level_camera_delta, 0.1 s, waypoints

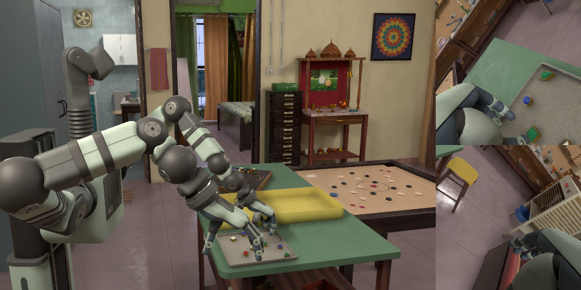R 22 361 654, 0 100 1, 100 0 -4, 81, tips 13 -10 103, 18 89 104, 3 90 105, -11 90 102. L 142 543 1096, 1 100 -1, -99 1 -11, 13, tips 12 -22 104, 12 -58 105, 5 -37 62, -8 -34 55. Base. Camera 595, 0 23 97, 100 1 0

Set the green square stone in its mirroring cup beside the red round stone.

R500500500499500500500 L500524503499499501501t501501501i500500500m500500499r500500499 B500500500
